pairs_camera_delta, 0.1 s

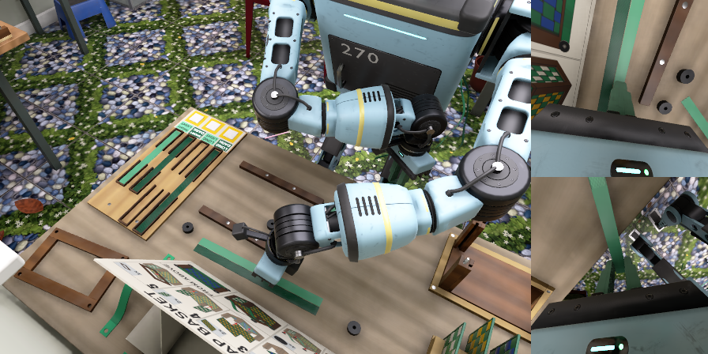R 324 10 931, -2 64 77, -39 -71 58, 18. L 2 195 791, -23 51 83, 48 -68 55, 0. Base. Camera 758, 0 -63 -78

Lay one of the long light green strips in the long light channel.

R: position x=-22 y=-24 z=-20 rotation rx=-0.9 ry=-2.8 rz=+0.3 grip=-4 | L: position x=-1 y=+5 z=+7 rotation rx=+0.0 ry=+0.0 rz=+0.0 grip=+1 | base forward=+0 left=+0 turn_left=+0.0
